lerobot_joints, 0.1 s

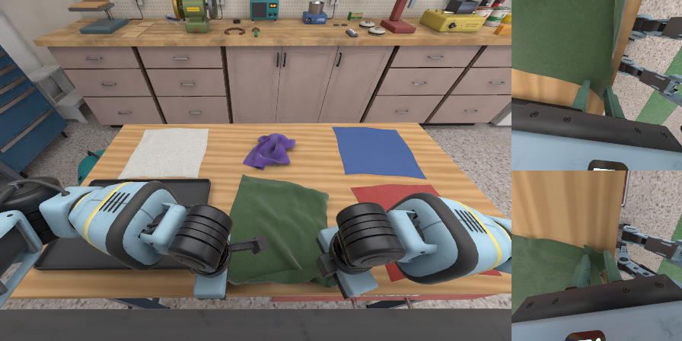R joints 77 44 -78 141 65 -102 167, 284 -164 882, 0 -2 -100, -97 -26 0, 26. L joints 88 27 -89 134 68 -97 15, 279 74 884, 0 0 -100, -100 1 0, 26. Torso joints 449. Base. Head 0 49. Camera 167 0 1361, 66 0 -75, 0 -100 0
{"right_j1.pos": 77.3, "right_j2.pos": 44.4, "right_j3.pos": -77.7, "right_j4.pos": 141.4, "right_j5.pos": 65.1, "right_j6.pos": -102.0, "right_j7.pos": 167.0, "right_grip.pos": 23, "left_j1.pos": 88.5, "left_j2.pos": 27.1, "left_j3.pos": -89.3, "left_j4.pos": 134.3, "left_j5.pos": 68.5, "left_j6.pos": -96.9, "left_j7.pos": 15.4, "left_grip.pos": 24, "t1.pos": 449.3, "forward.pos": 0.0, "left.pos": 0.0, "turn_left.pos": 0.0, "pan.pos": -0.1, "tilt.pos": 48.7}

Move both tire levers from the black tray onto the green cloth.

{"right_j1.pos": 78.9, "right_j2.pos": 44.1, "right_j3.pos": -75.8, "right_j4.pos": 141.5, "right_j5.pos": 68.1, "right_j6.pos": -103.2, "right_j7.pos": 167.1, "right_grip.pos": 23, "left_j1.pos": 89.8, "left_j2.pos": 26.9, "left_j3.pos": -87.6, "left_j4.pos": 134.7, "left_j5.pos": 71.0, "left_j6.pos": -97.9, "left_j7.pos": 15.7, "left_grip.pos": 24, "t1.pos": 449.3, "forward.pos": 0.1, "left.pos": 0.1, "turn_left.pos": 0.0, "pan.pos": 0.0, "tilt.pos": 48.6}
